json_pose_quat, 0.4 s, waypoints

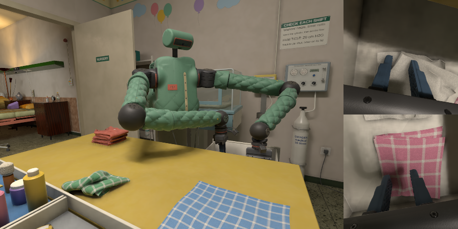R 462 182 757, 6 7 -100, 74 -67 0, 31. L 639 275 715, 16 -9 -98, -66 -75 -3, 28. Base. Camera 1330 -298 1143, -97 20 -16, 21 98 -2
{"right": {"position": [0.462, 0.182, 0.757], "rotation": [0.020, -0.914, -0.404, -0.044], "gripper": 0.031}, "left": {"position": [0.639, 0.275, 0.715], "rotation": [0.016, 0.931, -0.355, 0.089], "gripper": 0.028}, "base": [0.000, 0.000, 0.000]}

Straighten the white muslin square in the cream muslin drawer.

{"left": {"rotation": [0.017, 0.931, -0.354, 0.089], "gripper": 0.014}}
